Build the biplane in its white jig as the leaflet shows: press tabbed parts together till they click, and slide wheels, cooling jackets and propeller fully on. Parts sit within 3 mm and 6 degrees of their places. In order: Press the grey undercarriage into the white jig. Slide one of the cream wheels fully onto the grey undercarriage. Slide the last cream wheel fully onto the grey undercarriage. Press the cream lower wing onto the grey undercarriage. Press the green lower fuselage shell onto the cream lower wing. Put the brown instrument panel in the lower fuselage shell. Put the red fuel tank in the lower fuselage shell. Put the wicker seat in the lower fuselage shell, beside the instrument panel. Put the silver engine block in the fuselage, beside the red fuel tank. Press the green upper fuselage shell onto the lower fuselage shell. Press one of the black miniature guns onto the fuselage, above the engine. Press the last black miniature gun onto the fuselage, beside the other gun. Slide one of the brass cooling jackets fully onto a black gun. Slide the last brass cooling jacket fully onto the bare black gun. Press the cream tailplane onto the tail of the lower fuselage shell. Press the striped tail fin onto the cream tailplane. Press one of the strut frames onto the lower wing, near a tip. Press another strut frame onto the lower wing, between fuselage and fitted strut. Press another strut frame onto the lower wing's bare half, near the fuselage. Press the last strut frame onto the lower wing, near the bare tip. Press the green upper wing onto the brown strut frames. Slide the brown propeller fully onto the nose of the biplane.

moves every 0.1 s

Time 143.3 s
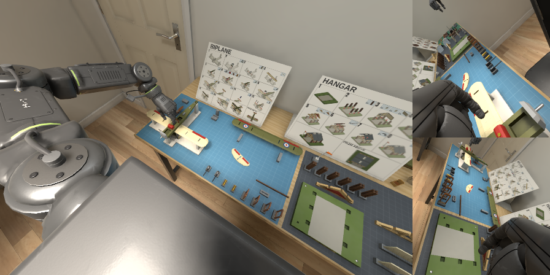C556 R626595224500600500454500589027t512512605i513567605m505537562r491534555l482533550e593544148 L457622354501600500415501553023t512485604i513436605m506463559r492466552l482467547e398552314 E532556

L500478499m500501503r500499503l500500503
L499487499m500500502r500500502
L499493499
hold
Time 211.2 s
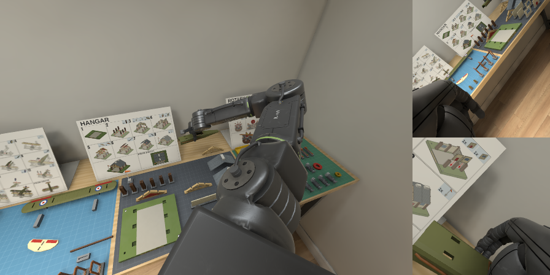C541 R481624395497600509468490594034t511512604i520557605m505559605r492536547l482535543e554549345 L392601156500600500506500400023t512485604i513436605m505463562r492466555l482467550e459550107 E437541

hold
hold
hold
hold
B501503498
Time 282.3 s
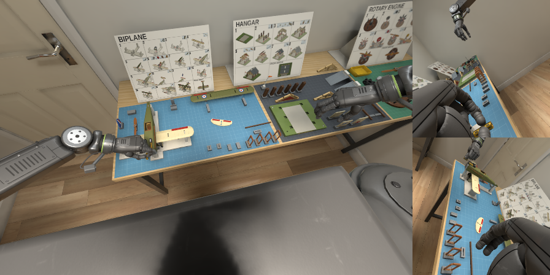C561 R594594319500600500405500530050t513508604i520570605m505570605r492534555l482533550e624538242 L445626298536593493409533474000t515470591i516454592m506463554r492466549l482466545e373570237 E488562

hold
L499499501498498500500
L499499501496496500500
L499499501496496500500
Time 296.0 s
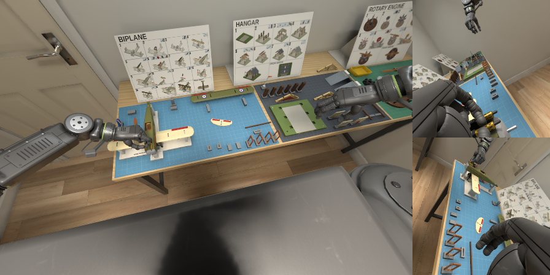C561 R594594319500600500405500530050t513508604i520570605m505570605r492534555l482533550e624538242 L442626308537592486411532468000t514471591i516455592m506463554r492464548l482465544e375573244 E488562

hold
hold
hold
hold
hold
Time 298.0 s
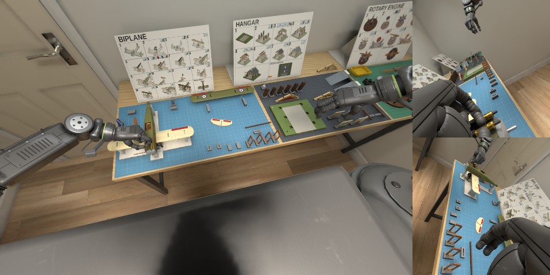C561 R594594319500600500405500530050t513508604i520570605m505570605r492534555l482533550e624538242 L442626308537592486411532468000t515470591i516454592m506463554r492464548l482465544e375573244 E488562

hold
hold
hold
hold
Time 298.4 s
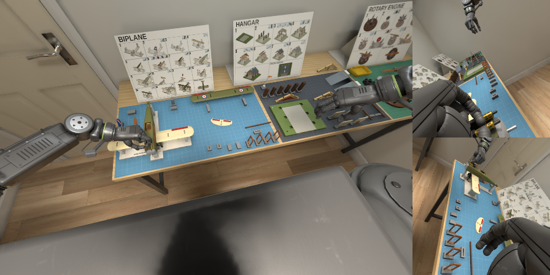C561 R594594319500600500405500530050t513508604i520570605m505570605r492534555l482533550e624538242 L442626308537592486411532468000t515470590i516454592m506463554r492464548l482465544e375573244 E488562

hold
hold
hold
hold
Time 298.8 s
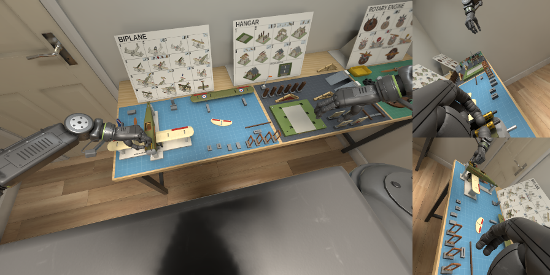C561 R594594319500600500405500530050t513508604i520570605m505570605r492534555l482533550e624538242 L442626308537592486411532468000t515470590i516454592m506463554r492464548l482465544e375573244 E488562

hold
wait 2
Lt500496498
hold
Lt500498499i501502499
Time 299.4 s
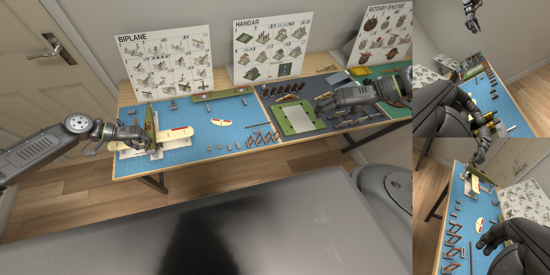C561 R594594319500600500405500530050t513508604i520570605m505570605r492534555l482533550e624538242 L442626308537592486411532468000t515470590i516454592m506463554r492464548l482465544e375573244 E488562

L500500498t501500500i500500501
Lt500501500i500499500
Lt500502500i499498500
L498496498t500504500i499494499m500500501r500500501l500500501
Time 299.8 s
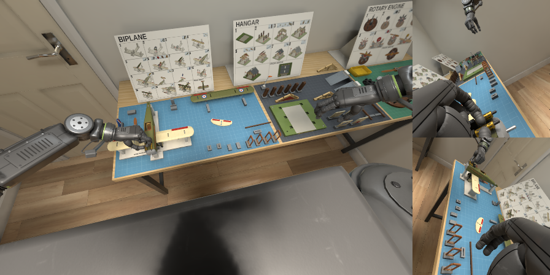C561 R594594319500600500405500530050t513508604i520570605m505570605r492534555l482533550e624538242 L442626308537592486411532468001t515471590i516453592m506463554r492464548l482465544e375573244 E488562

L496490500t499504500i499493499m500501505r500501504l500501503
L497480503500499500500t499502500m500501506
L501469509500498500500i500498500m500500505r500502505l501501504
L515462517500495502500m500500504
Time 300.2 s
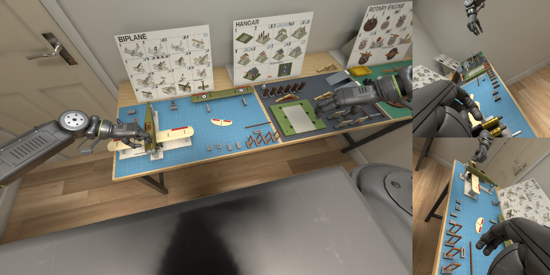C561 R594594319500600500405501530050t513508604i520570605m505570605r492534555l482533550e624538242 L441621309537592487411531467007t515474590i515447591m506464559r492466552l482466547e374571244 E488562

L533460525499492503500l501501502e504489526
L550471532499487505500r500500501l500500501
L559491535499482507500r500500501l500500501
L563511536499478509500l500500501
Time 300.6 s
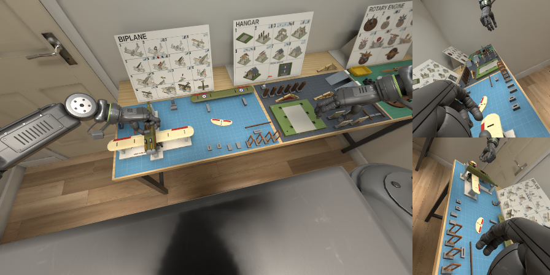C561 R594593319500600500405501530050t513508604i520570605m505570605r492534555l482533550e624538242 L454612318533594489414526456007t514474590i515447592m506464562r492466555l482467549e377568254 E488562

L564525536500475510500
L565533536500474511500
L565536537501473511500
L566537537501473511500
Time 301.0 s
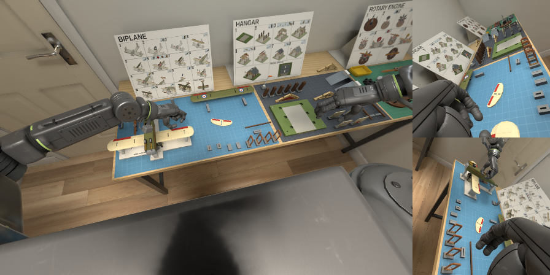C561 R594593318500600500405501530050t513508604i520570605m505570605r492534555l482533550e624538242 L474622330523597494427514434007t514474590i515447592m506464562r492467555l482467550e388571272 E488562

L566538538501472511500
L566538538501472511500
L565538538501471512500
L562536535501473511500
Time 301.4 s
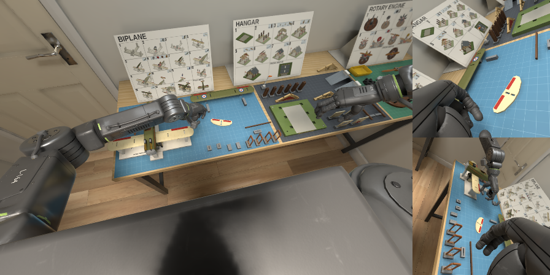C561 R594593318500600500405501530050t513508604i520570605m505570605r492534555l482533550e624538242 L494634343512599499448505415007t514474590i515447592m506464562r492467555l482467550e412583285 E488562

L556533531501475511500
L545527524501480509500
L532520517501485507500
L520512509501491504500
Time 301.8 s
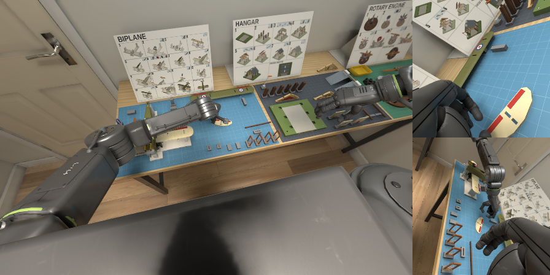C561 R593594318500600500405500530050t513508604i520570605m505570605r492534555l482533550e623538241 L509644353502600500469500405007t514474590i515447592m506464562r492467555l482467550e437588290 E488562

L509507504501495502500
L503503500
hold
hold
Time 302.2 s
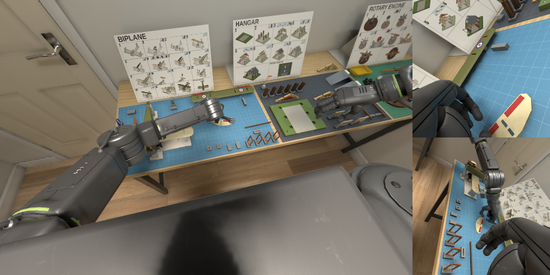C561 R593593318500600500405501530050t513508604i520570605m505570605r492534555l482533550e624538242 L512645354500600500473500404007t514474590i515447592m506464562r492467555l482467550e442589290 E488562

hold
L500500499t500506500i499494500
L499501499t499511501i498488500e502497502
L499501499t498513501i498486500
L499501499t498510501
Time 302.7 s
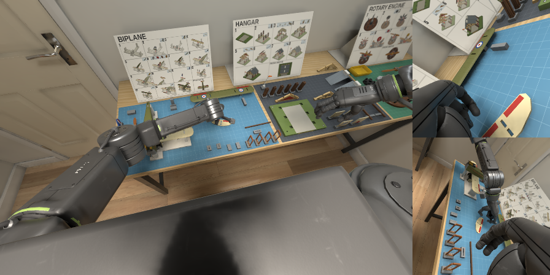C561 R593594318500600500405500530050t513508604i520570605m505570605r492534555l482533550e624538242 L512646354500600500473500404018t514482591i514439592m506464562r492467555l482467550e442589291 E488562

L499501499t498506500
L500501499
L500501499
L500501499t501500500
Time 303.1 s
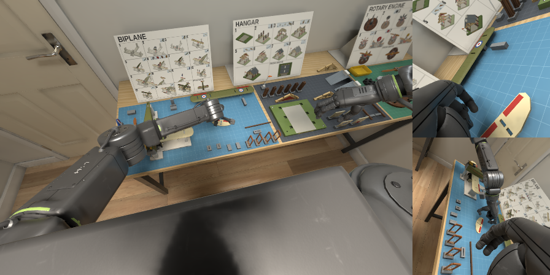C561 R593594318500600500405500530050t513508604i520570605m505570605r492534555l482533550e624538242 L512647354500600500473500404029t512490591i513432592m506464562r492467555l482467550e443589291 E488562

L499501499
L499502499
L499502499
L500502499
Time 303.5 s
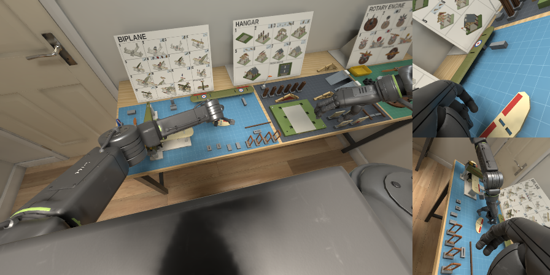C561 R593594318500600500405500530050t513508604i520570605m505570605r492534555l482533550e624538242 L512647354500600500473500404029t513489591i513432592m506464562r492467555l482467550e443589290 E488562

L500502499
L500503498
L499505498
L499507498
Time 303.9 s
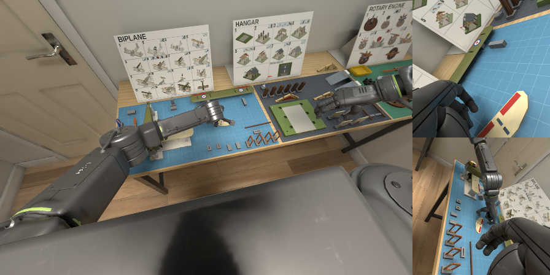C561 R593594318500600500405500530050t513508604i520570605m505570605r492534555l482533550e624538242 L512649354500600500473500404029t513489591i513432592m506464562r492467555l482467550e443589290 E488562

L499511499
L499515499
L499516499
L499515499
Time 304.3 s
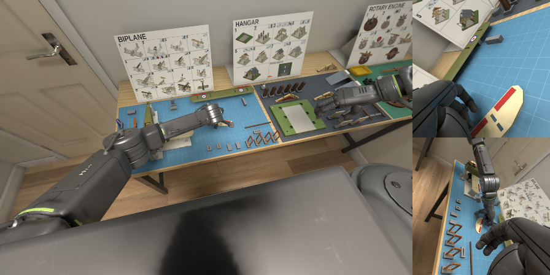C561 R593594318500600500405500530050t513508604i520570605m505570605r492534555l482533550e624538242 L512653354500600500473500404029t513489591i513432592m506464562r492467555l482467550e445591289 E488562

L499510499
hold
Lt499500500
hold
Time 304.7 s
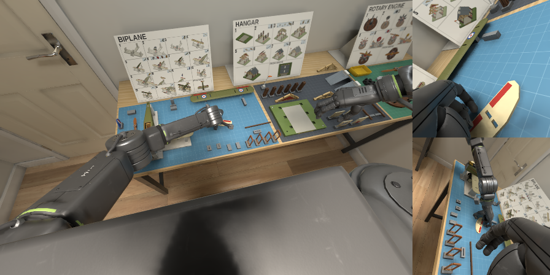C561 R593594318500600500405500530050t513508604i520570605m505570605r492534555l482533550e624538242 L512655354500600501473500404029t512489591i513432591m506464562r492467555l482467550e446592289 E488562

Lt499501500
hold
Lt501494500i500505500
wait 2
Li501505500
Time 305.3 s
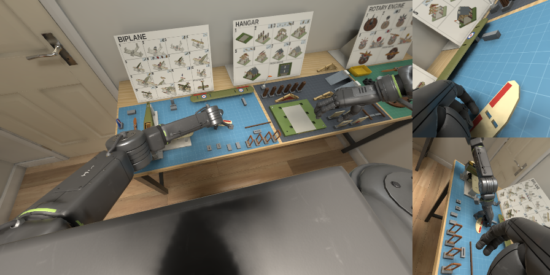C561 R593594318500600500405500530050t513508604i520570605m505570605r492534555l482533550e624538242 L512655354500600501473500404023t513485591i513436591m506464562r492467555l482467550e446592289 E488562

Li501505500
Lt501499500
Lt500504500i500505500
Lt500501500i500502500
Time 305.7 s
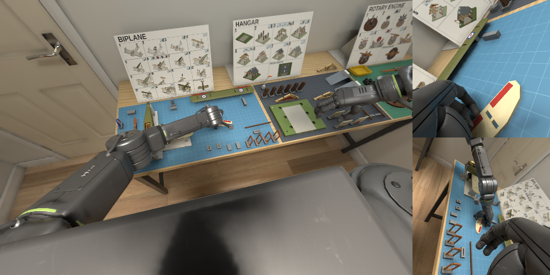C561 R593594318500600500405500530050t513508604i520570605m505570605r492534555l482533550e624538242 L512655354500600501473501404020t513484591i514439591m506464562r492467555l482467550e446592289 E488562

Lt500497499i500503499m500500498r500500498l500500498
Lm500500497
Lt500495499i500503499r500500497
Li500504499m500500497l501500498
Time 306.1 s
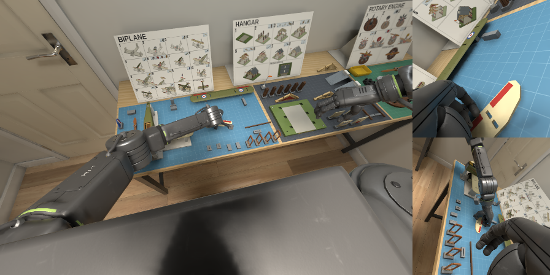C561 R593594318500600500405500530050t513508604i520570605m505570605r492534555l482533550e624538242 L512656354500600501473501404019t513483590i514441591m506464559r492467553l482467548e446592289 E488562

Lm500500497r500500498
L500499499r500500498l500500498
hold
L500498499i501505499m500499498r500500498l500500498
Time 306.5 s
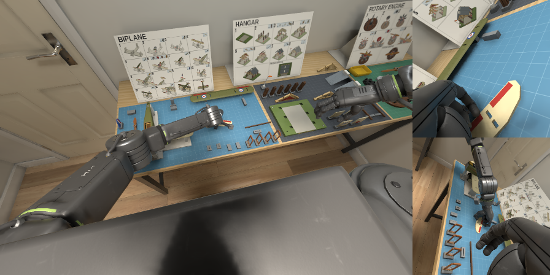C561 R593594318500600500405500530050t513508604i520570605m505570605r492534555l482533550e624538242 L512655354500600501473500404018t513483591i514440591m506464556r492467551l482467546e446592289 E488562

L499495499
L499491499t500498499i501504499r500499499l500499499
L499485499t500499499i500503499
L499479499m500500501r499498500l500499501
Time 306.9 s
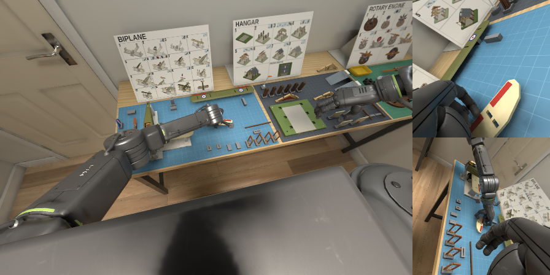C561 R593594318500600500405500530050t513508604i520570605m505570605r492534555l482533550e624538242 L512653354500600501473500404018t514482590i514440591m506463555r492466549l482466545e445591289 E488562

L500477499m500500502r499499501
L499479499
L499484499
hold
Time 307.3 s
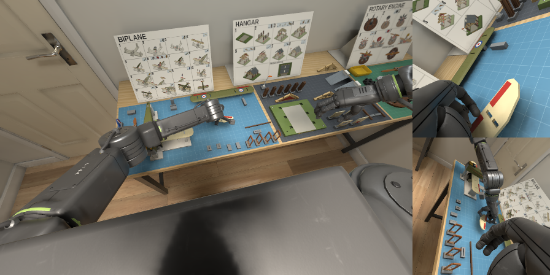C561 R593594318500600500405500530050t513508604i520570605m505570605r492534555l482533550e624538242 L512646354500600501473501404018t514482590i514440591m506463557r491465550l482466546e443589290 E488562

hold
hold
hold
L494496499e495496503
L487492500500499500500
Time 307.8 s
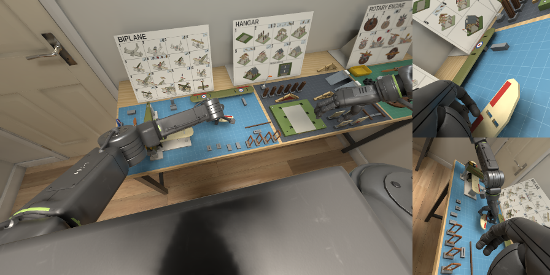C561 R593594318500600500405500530050t513508604i520570605m505570605r492534555l482533550e624538242 L512646354500600501473500404018t514482590i514440591m506463557r491465550l482466546e442589291 E488562

L474484502500498500500
L461478505500497500500
L447473507500496501500
L435472508500495501500e449485497
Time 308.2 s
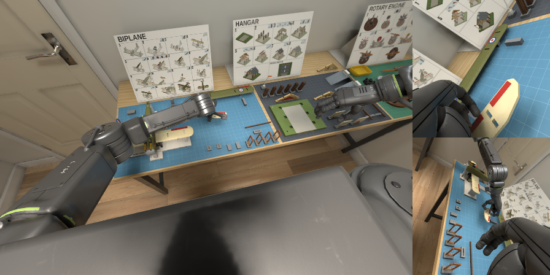C561 R593593318500600500405500530050t513508604i520570605m505570605r492534555l482533550e623538241 L503641355500600501476501403018t514482590i514440591m506463557r491465550l482466546e432586291 E488562

L426476509500493502500e446484493
L421480510500491502500t500498500i501505499e447485489
L418484510500490502500e451486486
L417486511501490502500t500497499i501506498m500500499r500500499l500500499e454486484
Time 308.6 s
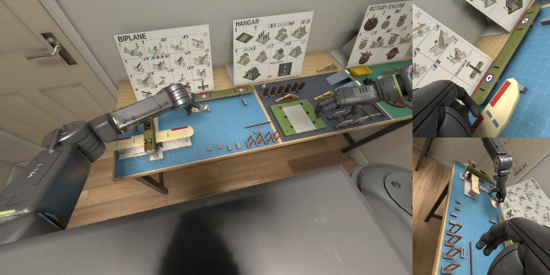C561 R593593318500600500405500530050t513508604i520570605m505570605r492534555l482533550e624538241 L477633359498600501485501401018t514483591i514441592m506463557r491465550l482466546e415582288 E488562

L417487510500490502500t500496499m500500498
L418487510500490502500r500499498
L417487510500489503500t500497499
L418487510501489503500i501504499
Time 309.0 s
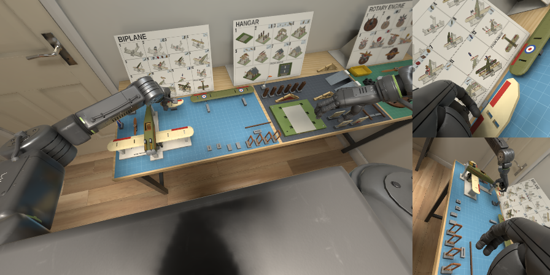C561 R594594318500600500405500530050t513508604i520570605m505570605r492534555l482533550e624538242 L451629363496600501496501400018t514483591i514441591m506463555r491464549l482466545e402578282 E488562

L423490510501490503500i501505499r500500501e473486484
L431493508501491502500t500496498
L450502506i501506498r500501500
L470509503500496501500r500500499
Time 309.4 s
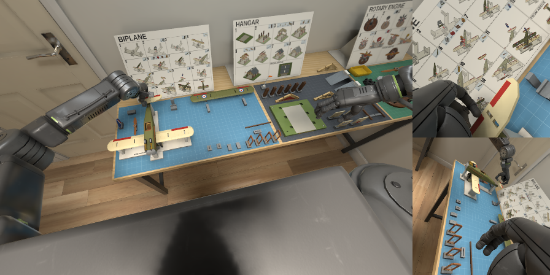C561 R594594318500600500405500530050t513508604i520570605m505570605r492534555l482533550e624538242 L429627366493600501506501400018t514482591i514441592m506463555r491465549l482466545e394574277 E488562

L486510501l500500499
Lt500497499i501505498
L498502499t499499499i500504498r500500501l501500500
Lm500500501l501500501
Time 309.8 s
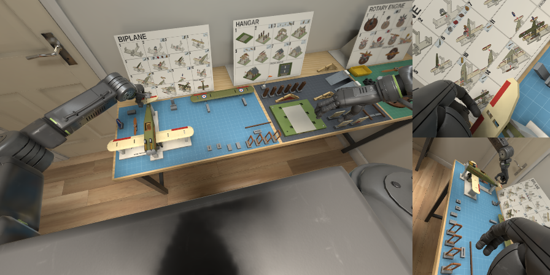C561 R594594318500600500405500530050t513508604i520570605m505570605r492534555l482533550e624538242 L425630366492600501508501400018t514482591i514441592m506463555r491465549l482466544e394575276 E488562

Lm500500502l501500502
Lt500498499i501504499r500500501
L500501498500500501500
L501503496500500502500
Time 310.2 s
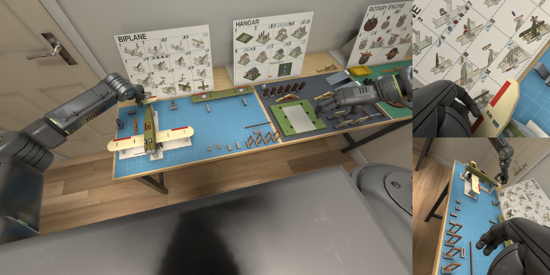C561 R594594318500600500405500530050t513508604i520570605m505570605r492534555l482533550e624538242 L425630366492600501508501400018t513482591i514441592m506463557r492465550l482466546e394575276 E488562

L501505494500499503500
L501506492499499503500
L501505493499499503500
hold
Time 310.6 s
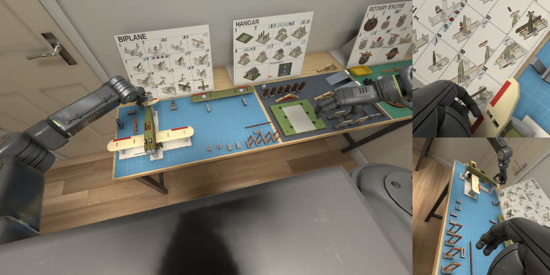C561 R594594318500600500405500530050t513508604i520570605m505570605r492534555l482533550e624538242 L426632364489599500508501400018t513482591i514441592m506463557r492465550l482466546e394576276 E488562

hold
hold
hold
hold
L499500498501499501500
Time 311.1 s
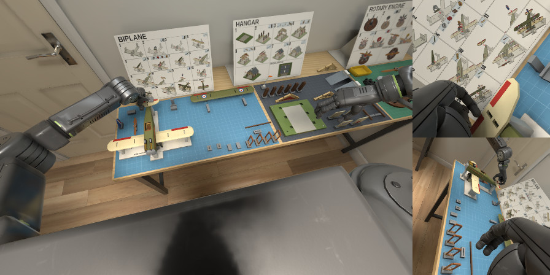C561 R594594318500600500405500530050t513508604i520570605m505570605r492534555l482533550e624538242 L426632364488599499509500400018t513482591i514441592m506463557r492465550l482466546e395576276 E488562

hold
hold
L499501499
L499502499
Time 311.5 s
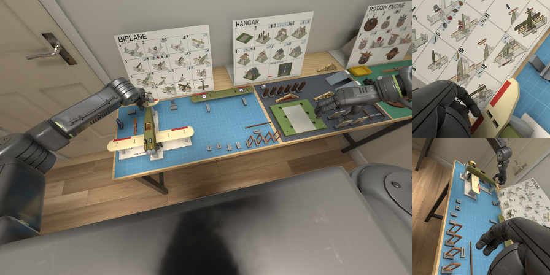C561 R594594318500600500405500530050t513508604i520570605m505570605r492534555l482533550e624538242 L426632364487599500509501400018t513482591i514441592m506463557r492465550l482466546e395576276 E488562

L499503499
L499503499
hold
hold
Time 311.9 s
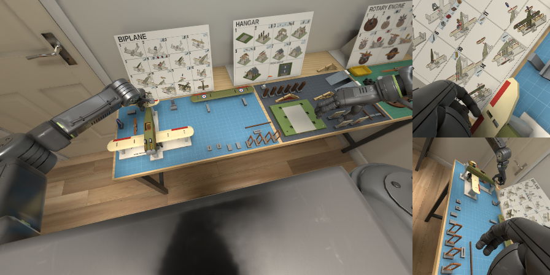C561 R594594318500600500405500530050t513508604i520570605m505570605r492534555l482533550e624538242 L426633364487599500509501400018t513482591i514441592m506463557r492465550l482466546e395577276 E488562

hold
hold
hold
hold
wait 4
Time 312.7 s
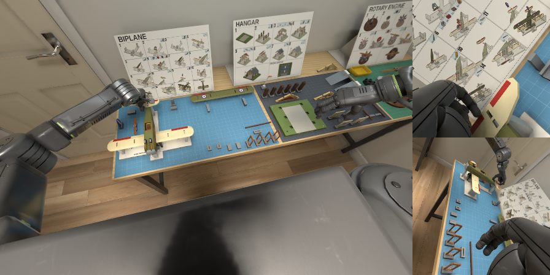C561 R594594318500600500405500530050t513508604i520570605m505570605r492534555l482533550e624538242 L426633364487599500509501400018t513482591i514441592m506463557r492465550l482466546e395577276 E488562

hold
hold
hold
hold
hold
